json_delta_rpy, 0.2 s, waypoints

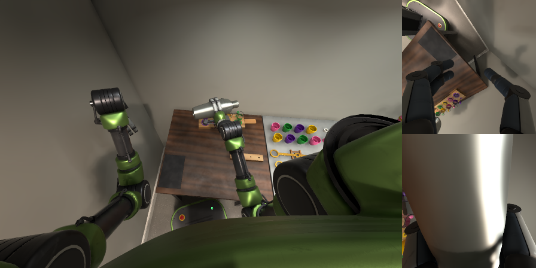R 594 -216 290, 100 1 0, 0 0 100, 35, tips 0 -36 143, 12 16 143, -12 17 143. L 536 202 321, 0 0 -100, 90 43 0, 56, tips 0 37 146, 12 -35 146, -12 -35 146. Base. Head -15 60. Camera 98 -14 885, 48 -13 -87, -27 -96 0

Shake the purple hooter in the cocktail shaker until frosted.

{"right": {"position": {"x": -6.0, "y": -77.5, "z": -0.1}, "rotation": {"roll": 0.0, "pitch": 0.1, "yaw": -8.5}, "grip": 0.16, "thumb": {"thumb_x": 0.0, "thumb_y": 35.5, "thumb_z": -10.9}, "index": {"index_x": 0.0, "index_y": -25.2, "index_z": -10.7}, "middle": {"middle_x": 0.0, "middle_y": -29.9, "middle_z": -13.9}}, "left": {"position": {"x": 0.1, "y": -3.5, "z": 0.6}, "rotation": {"roll": 0.1, "pitch": 0.0, "yaw": 0.0}, "thumb": {"thumb_x": 0.0, "thumb_y": -0.1, "thumb_z": -0.6}, "index": {"index_x": 0.0, "index_y": -1.0, "index_z": -0.1}, "middle": {"middle_x": 0.0, "middle_y": -1.0, "middle_z": -0.1}}, "base": {"forward": 0.0, "left": -0.1, "turn_left": 0.0}}
